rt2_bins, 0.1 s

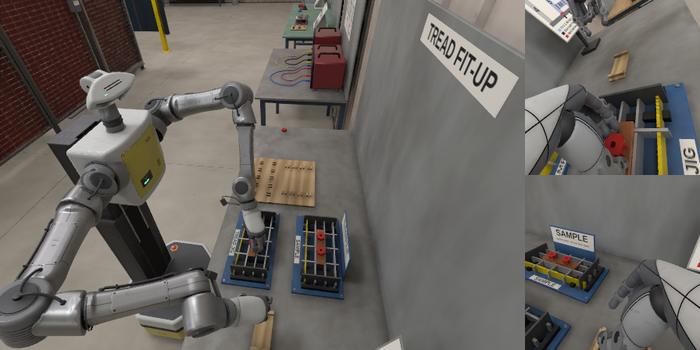R 628 -401 152, -5 50 -87, 99 11 0, 21, tips 14 25 134, 17 77 136, 7 47 80, -11 43 71. L 564 -146 63, -2 -1 -100, -55 83 0, 37, tips 14 -24 134, 26 -77 135, 7 -77 135, -11 -43 71. Base. Camera 730 -753 959, -14 74 -66, 99 17 -3

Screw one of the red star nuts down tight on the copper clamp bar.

0 128 128 128 128 128 128 202 128 128 128 128 128 128 128 128 128 128 128 128 128 128 128 128 128 169 164 128 128 128 128 128 128 128 128 128 128 128 128 128 128 128
